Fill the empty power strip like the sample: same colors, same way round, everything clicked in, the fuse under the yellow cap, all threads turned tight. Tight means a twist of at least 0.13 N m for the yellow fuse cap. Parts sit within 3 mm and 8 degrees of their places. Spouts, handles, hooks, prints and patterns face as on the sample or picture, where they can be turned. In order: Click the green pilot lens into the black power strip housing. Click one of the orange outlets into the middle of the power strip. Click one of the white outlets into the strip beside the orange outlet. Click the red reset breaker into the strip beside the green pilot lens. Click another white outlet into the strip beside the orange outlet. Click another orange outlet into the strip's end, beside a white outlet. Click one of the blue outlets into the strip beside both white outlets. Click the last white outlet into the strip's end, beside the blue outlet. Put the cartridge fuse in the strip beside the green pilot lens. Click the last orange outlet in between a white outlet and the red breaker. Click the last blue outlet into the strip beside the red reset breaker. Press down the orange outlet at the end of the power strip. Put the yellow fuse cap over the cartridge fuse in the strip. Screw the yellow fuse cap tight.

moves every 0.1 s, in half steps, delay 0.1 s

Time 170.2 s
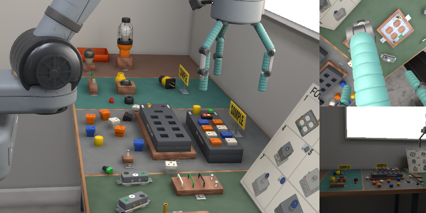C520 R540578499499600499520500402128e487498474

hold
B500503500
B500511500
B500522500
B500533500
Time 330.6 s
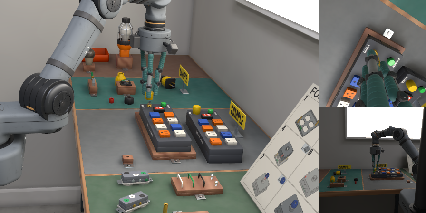C520 R500627624499600499511501599023e465550578

hold
hold
hold
R500506500
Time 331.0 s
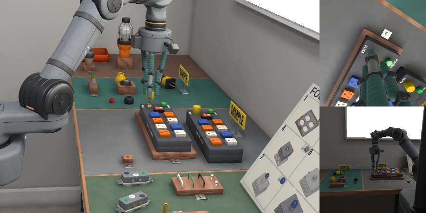C520 R501627625499600499511501599023e465551579

R500512500
R499516502
R500516500503500500500
R501516498
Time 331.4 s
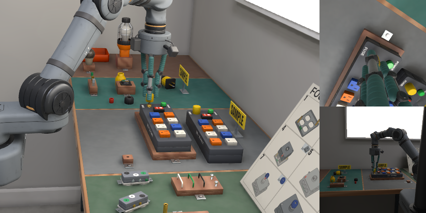C520 R501629625499600499511501599023e465551579

R500514500
R499514502
R500512500
R502510501
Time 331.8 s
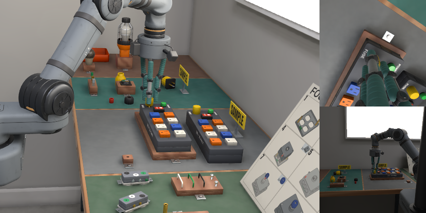C520 R501632625500600500511500599023e465551578

hold
hold
R502510501500544500500
R502510501499588502500
R502510501499606502500
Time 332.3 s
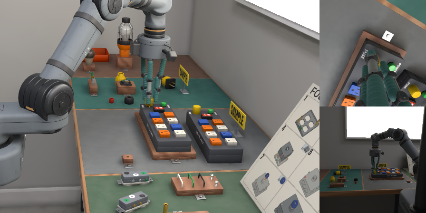C520 R501632625500600500523500597023e465551578

R502510501499608502500e501504498
R502508501499608502500e501504498
R502508501499608502500e502502501
R502508501500608503500
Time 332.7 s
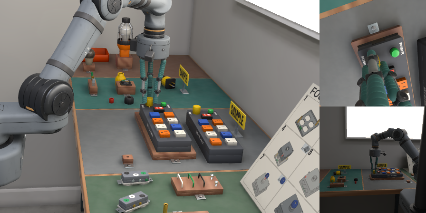C520 R501632625500600500586500552023e465551578

R502508501500608503500
R502508501500608503500
R502508501500608503500
R503508500500608503500
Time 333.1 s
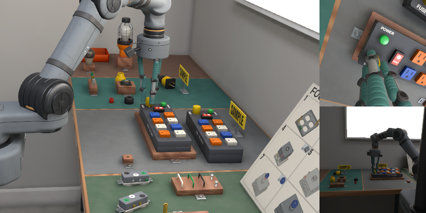C520 R501632625500600500597500474023e465550579

R503508500500608503500
R503508500502608501500
R503508500502608501500
R503508500502608501500
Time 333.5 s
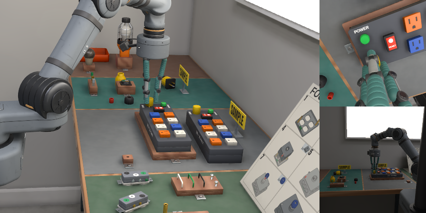C520 R501632625500600499549499413023e464550580

R503508500502608501500
R503508500502610501500
R503508500502608501500
R503508500502608501500
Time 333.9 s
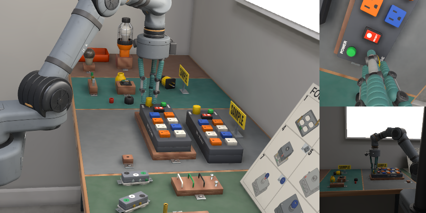C520 R501632625500600499471499404023e464549581

R501508498502608501500
R501508498502608501500
R501508498502608501500
R500508500502610501500
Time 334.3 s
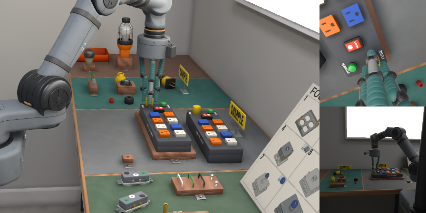C520 R501632625500600499411499454023e463548582

R500508500502610501500e500500497
R500508500502608501500
R500508500502608501500
R500508500500608500500
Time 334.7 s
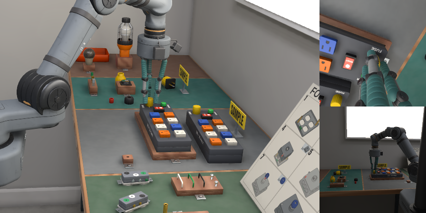C520 R501632625499600499406500533023e462548582

R502508501500600500500
R502506501500564500500
hold
hold
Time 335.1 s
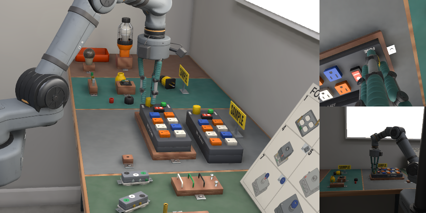C520 R501632625499600499446500584023e461548583

hold
R502506501500500500510
R502506501500500500508
hold
